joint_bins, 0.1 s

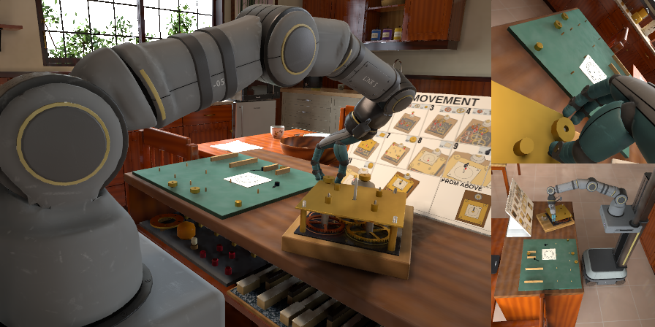R joints 7 64 9 45 31 76 -103, 600 79 98, 1 2 -100, -2 100 2, 31, tips 12 18 104, 20 61 105, 6 61 105. Torso joints 591. Base. Camera -28 -344 323, 65 71 -26, 74 -67 1

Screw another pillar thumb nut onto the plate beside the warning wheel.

128 127 128 130 128 127 128 86 128 130 128 128 126 128 128 126 128 128 128 128 128
